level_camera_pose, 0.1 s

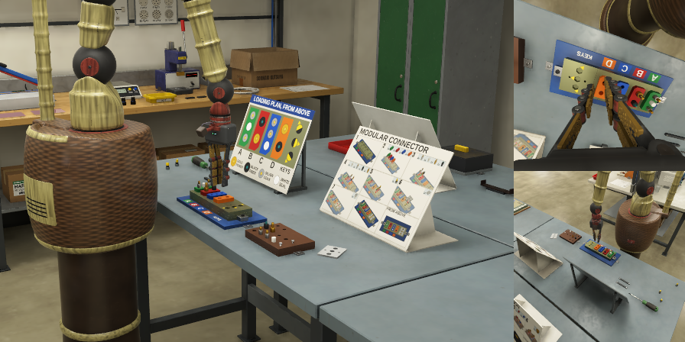R -112 607 2161, -1 100 1, -77 -1 63, 20. Base. Camera 725, 0 26 97, 100 0 0
R472652790499600501423499563020 B500500500

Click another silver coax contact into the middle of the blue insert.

R479654778500600500426500567020
